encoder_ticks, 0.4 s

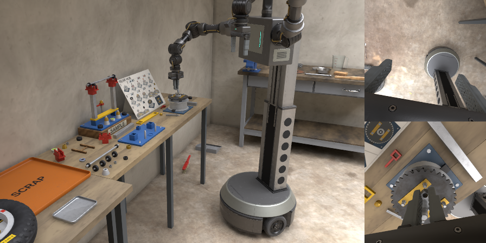R joints 88 54 -120 91 -59 -2 -160, 485 -456 157, 0 0 -100, -96 -28 0, 12. L joints -27 140 38 112 -72 39 146, 449 374 541, 0 0 -100, 0 -100 0, 110. Torso joints 904. Base. Camera 1288 1807 785, -33 -88 -35, -94 35 0
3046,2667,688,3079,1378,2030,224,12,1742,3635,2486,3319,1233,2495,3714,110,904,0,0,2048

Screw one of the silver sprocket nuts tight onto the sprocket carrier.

3015,2655,686,3052,1406,2026,214,0,1743,3635,2485,3319,1233,2495,3714,110,904,0,0,2048
